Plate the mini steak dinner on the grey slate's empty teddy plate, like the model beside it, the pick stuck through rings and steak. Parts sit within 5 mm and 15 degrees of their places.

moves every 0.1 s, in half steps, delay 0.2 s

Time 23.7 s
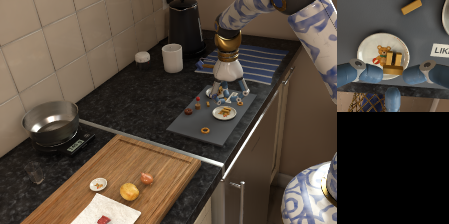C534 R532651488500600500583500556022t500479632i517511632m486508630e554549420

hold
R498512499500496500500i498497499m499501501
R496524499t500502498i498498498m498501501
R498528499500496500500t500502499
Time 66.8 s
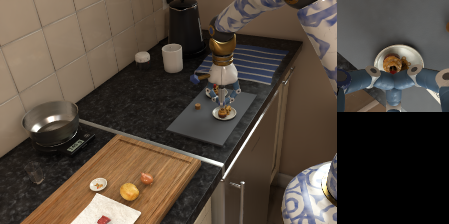C534 R527651482500600500519500598000t500495631i506504631m495504631e558547420

hold
R498500499t500515488i480488481m520488480
R498482499t500499496i495497492m505496492
R496450499t500481502i515508500m485508500
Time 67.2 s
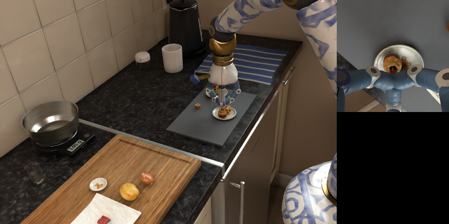C534 R527651482500600500519500598000t500495631i506504631m495504631e557547419

R493424496t500474502i522513502m478512501
R481414494
R469414492t500488501
R460424487t500496500
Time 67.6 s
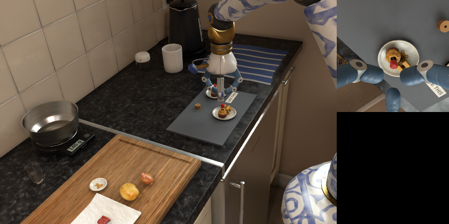C534 R526640482500600500519500598030t500475633i520511632m481511632e560545417

R459436484
R463456485
R472472491
R485488495
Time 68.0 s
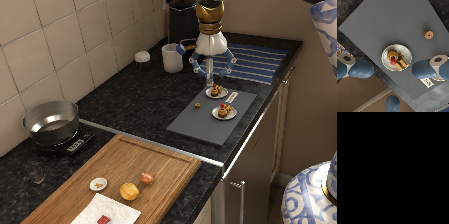C534 R518625479500600500519500598047t500468633i528516633m473516632e562543414

hold
R500500500
hold
hold
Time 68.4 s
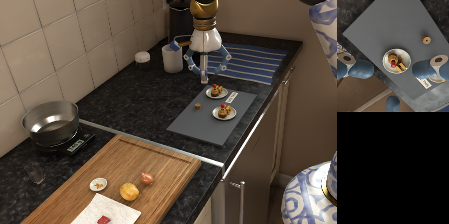C534 R515623478500600500519500598047t500468633i528516633m473516632e561543413

hold
hold
hold
hold
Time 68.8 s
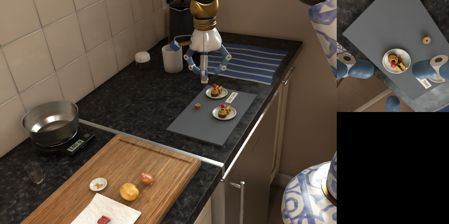C534 R515623478500600500519500598047t500468633i528516633m473516632e561543413

hold
hold
hold
hold
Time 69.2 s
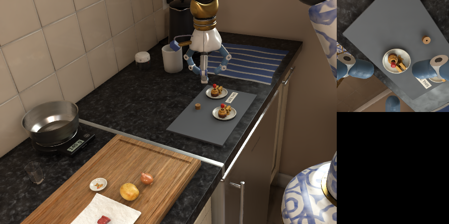C534 R515623478500600500519500598047t500468633i528516633m473516632e561543413

done
